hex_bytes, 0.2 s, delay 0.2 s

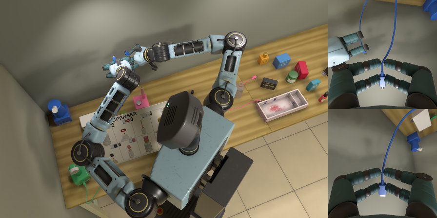R -198 1092 841, -72 59 36, -45 0 -89, 3, tips 19 -10 109, 19 10 109, -19 13 111, -19 -13 111. L -233 996 733, -35 59 73, -90 0 -44, 4, tips 19 10 109, 19 -10 109, -19 -11 109, -19 11 109. Base. Camera 1472, -3 89 46, 100 3 0

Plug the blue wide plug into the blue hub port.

800800800800800800F87800800800800800800800800800800800800800800800800800800F8180080080080080080080080080080080080082481D82A
